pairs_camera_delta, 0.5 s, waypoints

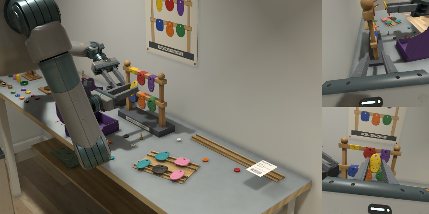R -121 -78 1765, 75 -35 57, 66 29 -69, 40. L -186 -96 1990, 57 71 -41, -76 27 -59, 42. Base. Camera 826, -2 -92 -40

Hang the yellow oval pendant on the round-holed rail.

R: position x=-51 y=-50 z=+68 rotation rx=+7.1 ry=+1.8 rz=-8.9 grip=-6 | L: position x=+0 y=+0 z=+0 | base forward=+0 left=+0 turn_left=+0.0
